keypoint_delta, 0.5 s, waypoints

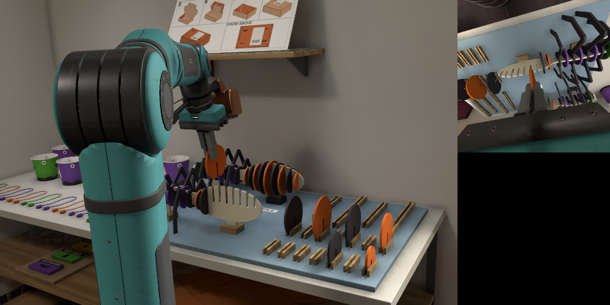R -58 263 1147, 15 97 21, -84 1 54, 4. Camera 475, -1 22 97, 100 6 0

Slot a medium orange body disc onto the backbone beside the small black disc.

R490546505496500503503499498
